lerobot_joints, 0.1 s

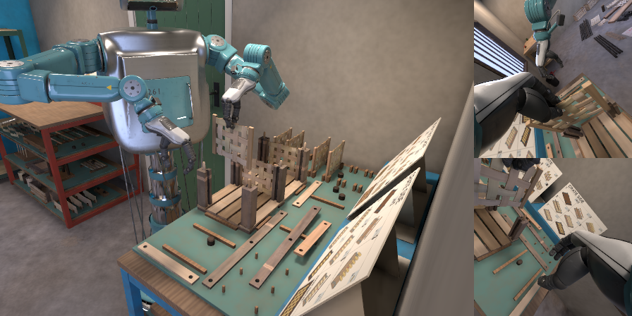R joints 88 43 -92 112 61 -57 42, 478 -102 279, 0 0 -100, 82 58 0, 50, tips 15 14 125, 21 79 126, 4 79 126. L joints 54 32 -35 116 72 -90 -3, 426 98 349, 2 -4 -100, -42 91 -4, 1, tips 15 -36 125, 24 -50 126, 6 -54 124. Torso joints 420. Base. Camera 1197 -357 655, -77 48 -43, 52 86 2
{"right_j1.pos": 87.9, "right_j2.pos": 42.9, "right_j3.pos": -92.3, "right_j4.pos": 112.2, "right_j5.pos": 60.5, "right_j6.pos": -56.6, "right_j7.pos": 42.3, "right_grip.pos": 52, "right_thumb_x.pos": 15.1, "right_thumb_y.pos": 14.0, "right_thumb_z.pos": 124.7, "right_index_x.pos": 20.9, "right_index_y.pos": 78.9, "right_index_z.pos": 125.6, "right_middle_x.pos": 4.5, "right_middle_y.pos": 79.0, "right_middle_z.pos": 125.8, "left_j1.pos": 54.2, "left_j2.pos": 32.1, "left_j3.pos": -35.4, "left_j4.pos": 116.4, "left_j5.pos": 71.7, "left_j6.pos": -89.9, "left_j7.pos": -3.4, "left_grip.pos": 1, "left_thumb_x.pos": 14.6, "left_thumb_y.pos": -36.4, "left_thumb_z.pos": 124.5, "left_index_x.pos": 24.0, "left_index_y.pos": -50.3, "left_index_z.pos": 125.6, "left_middle_x.pos": 5.9, "left_middle_y.pos": -53.8, "left_middle_z.pos": 124.4, "t1.pos": 419.7, "forward.pos": 0.0, "left.pos": 0.0, "turn_left.pos": 0.0}

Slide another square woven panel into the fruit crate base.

{"right_j1.pos": 87.9, "right_j2.pos": 42.8, "right_j3.pos": -92.3, "right_j4.pos": 112.3, "right_j5.pos": 60.5, "right_j6.pos": -56.7, "right_j7.pos": 42.4, "right_grip.pos": 52, "right_thumb_x.pos": 14.9, "right_thumb_y.pos": 14.2, "right_thumb_z.pos": 124.7, "right_index_x.pos": 20.9, "right_index_y.pos": 79.1, "right_index_z.pos": 125.6, "right_middle_x.pos": 4.5, "right_middle_y.pos": 79.0, "right_middle_z.pos": 125.7, "left_j1.pos": 54.7, "left_j2.pos": 28.6, "left_j3.pos": -38.0, "left_j4.pos": 112.9, "left_j5.pos": 70.1, "left_j6.pos": -88.0, "left_j7.pos": -6.6, "left_grip.pos": 0, "left_thumb_x.pos": 19.2, "left_thumb_y.pos": -52.4, "left_thumb_z.pos": 118.8, "left_index_x.pos": 22.7, "left_index_y.pos": -45.7, "left_index_z.pos": 124.1, "left_middle_x.pos": 5.6, "left_middle_y.pos": -48.9, "left_middle_z.pos": 121.9, "t1.pos": 419.7, "forward.pos": 0.0, "left.pos": -0.1, "turn_left.pos": 0.0}
